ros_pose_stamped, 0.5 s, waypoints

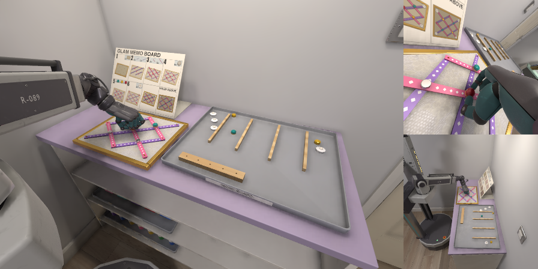R 518 224 28, 0 0 -100, 60 -80 0, 2, tips 18 31 103, 18 65 105, 7 33 73, -8 29 66, -17 31 59. Base. Camera 124 -349 458, 69 42 -58, 51 -86 -1
pose: {position: {x: 0.5180, y: 0.2240, z: 0.0282}, orientation: {x: -0.950, y: -0.314, z: 0.001, w: 0.002}}
gripper: {position: 0.0023}
thumb: {thumb_x: 0.0180, thumb_y: 0.0314, thumb_z: 0.1034}
index: {index_x: 0.0179, index_y: 0.0646, index_z: 0.1050}
middle: {middle_x: 0.0067, middle_y: 0.0329, middle_z: 0.0727}
ring: {ring_x: -0.0077, ring_y: 0.0293, ring_z: 0.0663}
little: {little_x: -0.0166, little_y: 0.0312, little_z: 0.0587}
base: {forward: 0.0000, left: 0.0000, turn_left: 0.000}

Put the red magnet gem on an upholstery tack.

pose: {position: {x: 0.5183, y: 0.2240, z: 0.0276}, orientation: {x: -0.950, y: -0.312, z: 0.001, w: 0.001}}
gripper: {position: 0.0047}
thumb: {thumb_x: 0.0178, thumb_y: 0.0294, thumb_z: 0.1034}
index: {index_x: 0.0178, index_y: 0.0666, index_z: 0.1052}
middle: {middle_x: 0.0067, middle_y: 0.0330, middle_z: 0.0728}
ring: {ring_x: -0.0077, ring_y: 0.0292, ring_z: 0.0657}
little: {little_x: -0.0157, little_y: 0.0312, little_z: 0.0587}
base: {forward: 0.0002, left: -0.0001, turn_left: 0.000}
